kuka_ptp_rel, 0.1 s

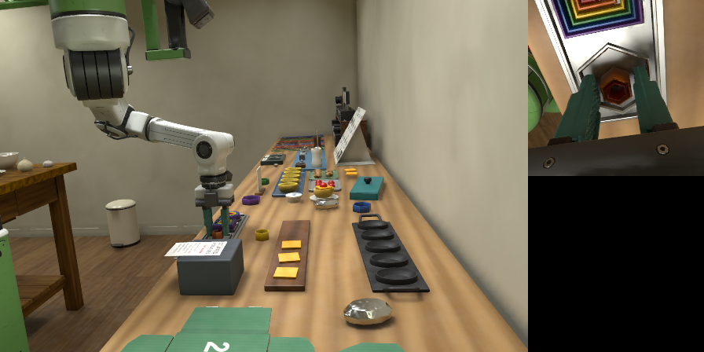R joints -118 75 117 125 -62 -78 77, 493 223 28, 0 0 -100, 100 -1 0, 34. Torso joints 499. Base. Camera 779 -837 386, -14 97 -20, 99 13 -6

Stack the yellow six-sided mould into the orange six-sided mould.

PTP_REL {A1 1.48, A2 0.35, A3 -1.79, A4 -0.02, A5 -1.47, A6 -1.07, A7 -0.79}
GRIP(48.4)
